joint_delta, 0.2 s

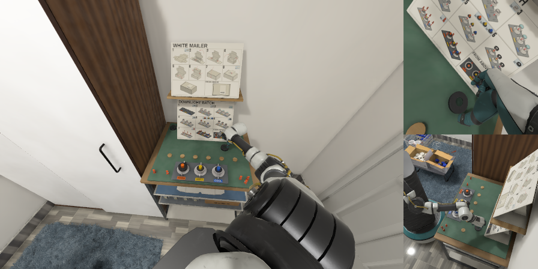R joints 9 48 66 39 -46 15, 431 -642 76, 0 0 -100, 88 -48 0, 51, tips 15 2 124, 15 92 126, 6 43 74, -10 40 66, -21 39 59. Torso joints 444. Base. Head -43 42. Camera 52 -63 754, 54 -50 -67, -68 -73 0

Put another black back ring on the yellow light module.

R509487478495512486497t500504500i500498500m500500499r500500500l500500500 B500500500
